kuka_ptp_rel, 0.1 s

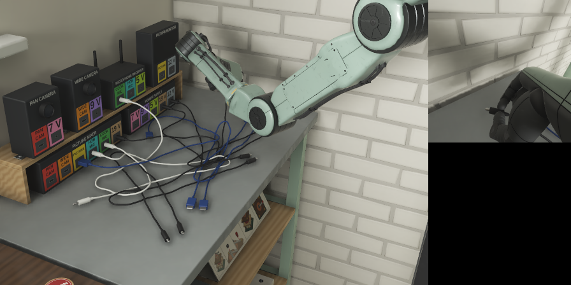R joints 25 38 72 -48 -101 117, 619 -437 80, 30 -42 -85, -81 -58 0, 0, tips 22 42 128, 25 67 131, 8 54 76, -14 52 68. Torso joints 581. Base. Camera -47 1004 707, 39 -80 -46, -90 -45 2

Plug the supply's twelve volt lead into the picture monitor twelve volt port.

PTP_REL {A1 -0.02, A2 -0.82, A3 2.93, A4 1.45, A5 1.47, A6 -4.47}
SET_thumb({thumb_x -0.1, thumb_y 1.1, thumb_z 0.1})
SET_index({index_x -0.1, index_y -1.0, index_z 0.2})
